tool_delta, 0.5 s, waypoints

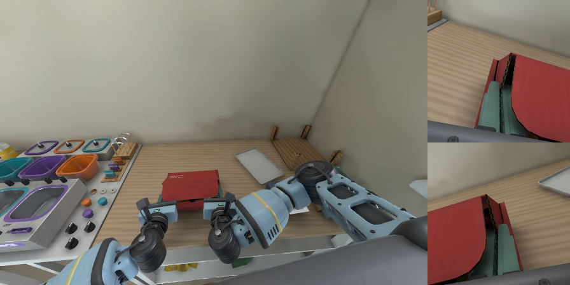R 16 491 338, -6 25 97, 100 5 5, 2. L -187 490 319, -11 27 96, 99 -5 13, 2. Base. Camera 1449, 0 61 79, 100 0 0

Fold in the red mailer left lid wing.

R499500500500498500498 L499500500501498501520 B500500500
